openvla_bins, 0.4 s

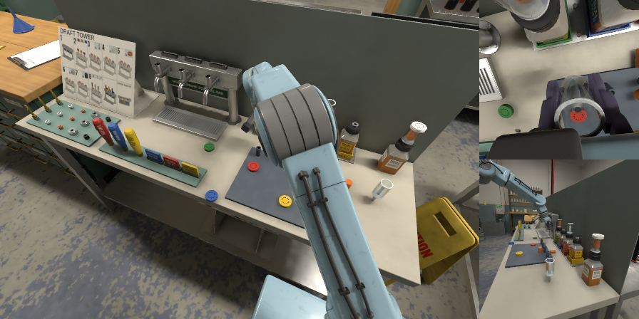R 84 -143 789, 14 33 93, 92 30 -25, 32. Base. Camera 1472, 0 -64 -77

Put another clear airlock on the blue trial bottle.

173 80 106 128 130 131 77 128 128 128
